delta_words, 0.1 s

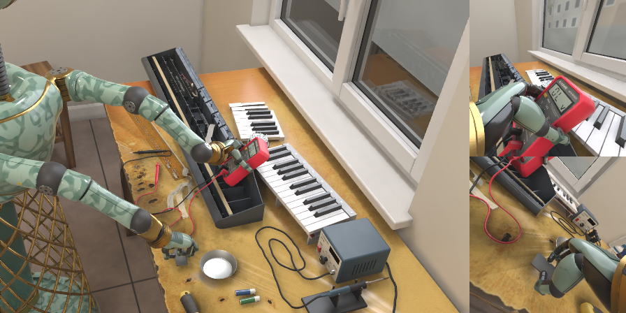R -61 1052 890, -1 100 7, 97 0 23, 12, tips 15 24 90, 14 58 92, 5 38 53. L 109 949 1180, 76 65 9, 11 0 -99, 77, tips 12 2 105, 17 -88 103, 3 -86 106. Camera 1068, 5 62 78, 100 -8 0

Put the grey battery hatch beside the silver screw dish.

R down 3 tipaway 0 close 12t501506498i501494498m500500500 L right 1 down 1 tipaway 0 close 14t500492501i500504501m500506500
